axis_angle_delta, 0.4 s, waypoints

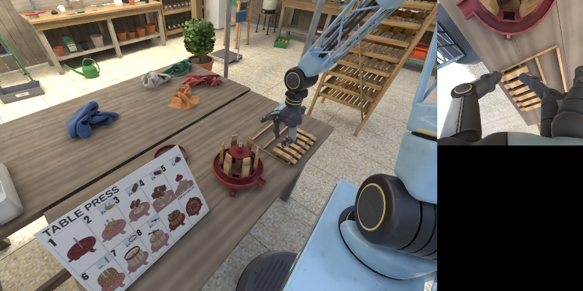R 425 -303 164, 1 0 -100, 84 -54 1, 36, tips 0 -30 176, 30 125 157, 0 29 178, -30 125 157. Camera 219 372 744, 46 -55 -70, -76 -65 2

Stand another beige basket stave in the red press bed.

position: -2.8 -3.8 -4.8; rotation: -0.03 -0.01 -1.00 47.8; gripper: 3.6; thumb: 0.0 0.0 0.0; index: 0.0 -0.1 0.0; middle: 0.0 0.0 0.0; ring: 0.0 0.0 0.0
